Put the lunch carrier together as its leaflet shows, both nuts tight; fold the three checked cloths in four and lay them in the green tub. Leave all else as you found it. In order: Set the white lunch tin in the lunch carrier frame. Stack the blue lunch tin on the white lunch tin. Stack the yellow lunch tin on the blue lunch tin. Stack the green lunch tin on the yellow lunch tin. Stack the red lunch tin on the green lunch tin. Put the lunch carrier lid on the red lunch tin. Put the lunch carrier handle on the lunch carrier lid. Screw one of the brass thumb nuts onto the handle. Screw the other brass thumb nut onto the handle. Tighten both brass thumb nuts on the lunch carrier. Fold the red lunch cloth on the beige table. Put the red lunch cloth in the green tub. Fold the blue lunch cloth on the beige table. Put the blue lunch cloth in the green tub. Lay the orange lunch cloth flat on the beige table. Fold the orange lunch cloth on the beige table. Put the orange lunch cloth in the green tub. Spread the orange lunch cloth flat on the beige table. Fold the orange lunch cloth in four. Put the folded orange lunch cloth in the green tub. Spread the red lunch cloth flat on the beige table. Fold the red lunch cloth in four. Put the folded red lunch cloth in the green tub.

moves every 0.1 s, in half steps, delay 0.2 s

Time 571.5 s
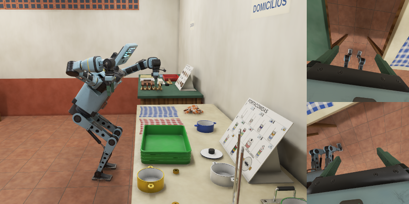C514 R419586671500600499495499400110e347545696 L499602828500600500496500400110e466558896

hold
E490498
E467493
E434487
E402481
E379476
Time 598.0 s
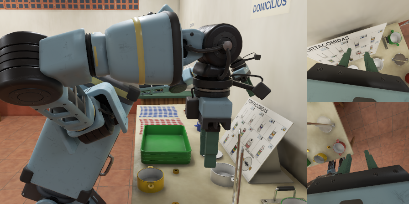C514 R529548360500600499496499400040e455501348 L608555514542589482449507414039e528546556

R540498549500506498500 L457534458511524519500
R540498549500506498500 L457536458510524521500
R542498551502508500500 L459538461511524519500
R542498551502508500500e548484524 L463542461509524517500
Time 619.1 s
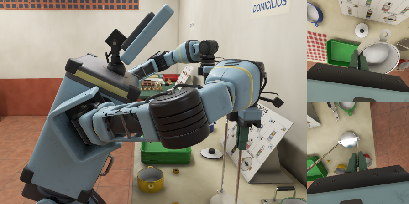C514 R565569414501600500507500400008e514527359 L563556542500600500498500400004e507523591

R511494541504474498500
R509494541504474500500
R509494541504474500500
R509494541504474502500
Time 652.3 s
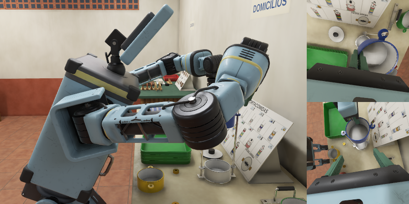C514 R567546453496585553600500508090e525533371 L568571497514599500496500400004e521523564

L500506500
L500510500
L500510500
L500510500
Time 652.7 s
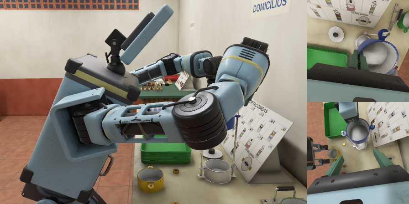C514 R567546453496585553600500508090e525533371 L568573497514599500496500400004e522523564

L500508500
L500508500
L500506498
L500504500
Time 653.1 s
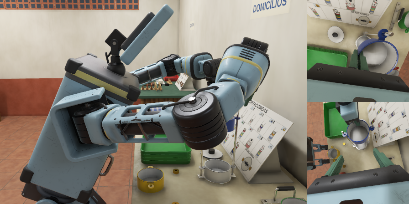C514 R567546453496585553600500508090e525533371 L568575497514599500496500400004e522525564

L500502500
hold
hold
hold
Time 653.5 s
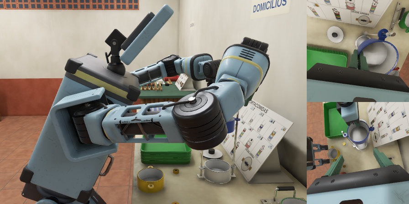C514 R567546453496585553600500508090e525533371 L568576497514599499496500400004e522525564

L500502500
L500508500
L500520500
L500528500
L500534500e502508502
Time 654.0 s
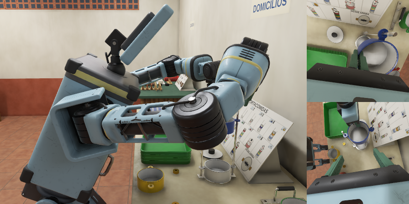C514 R567546453496585553600500508090e525533371 L568577497514599499496500400004e522526564

L500536500
L500538500
L500540500
L500540500
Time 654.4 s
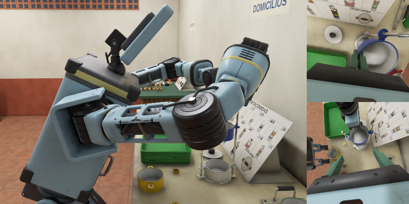C514 R567546453496585553600500508090e525533371 L568585497514599499496500400004e523528564

L500540500
L500540500
L500540500
L500538500
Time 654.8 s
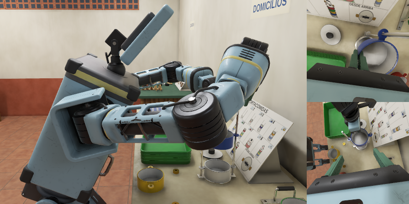C514 R567546453496585553600500508090e525533371 L568595497514599500496500400004e524534565

L500538500
L500538500e502514500
L500540500e502512498
L500540500
